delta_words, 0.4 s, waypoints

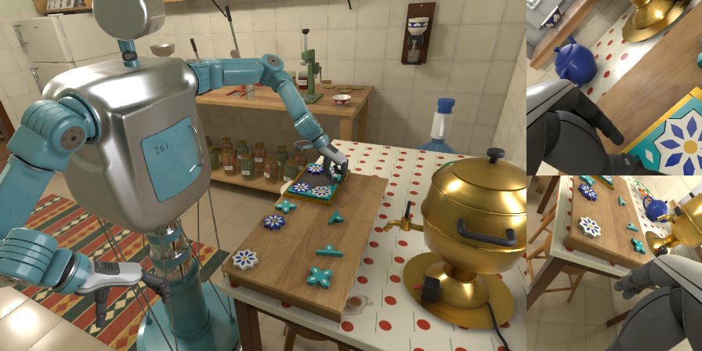R -289 498 411, 0 100 0, 88 0 48, 96, tips 15 -12 123, 21 106 124, 4 106 125. L 215 581 976, 4 100 0, -89 4 46, 5, tips 15 -32 124, 15 -62 126, 7 -44 69. Base. Camera 694, -4 48 87, 100 8 0

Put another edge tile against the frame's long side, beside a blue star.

R right 0t500500500i500500500 L left 26 up 21 near 99 cw 3 tipleft 1 open 5t500503501i500498500m499500505 B500500500
